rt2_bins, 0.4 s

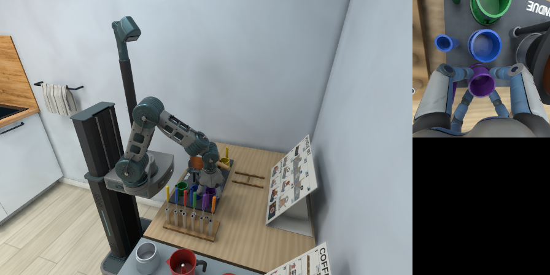R 436 -13 914, -3 20 -98, 62 77 14, 52, tips 0 -35 157, 36 0 157, 0 36 157, -35 0 157. Base. Camera 656 -794 1671, -26 83 -49, 95 30 0

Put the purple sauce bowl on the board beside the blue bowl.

0 128 129 121 128 128 128 195 128 128 128 128 128 128 128 128 128 128 128 128 128 128 128
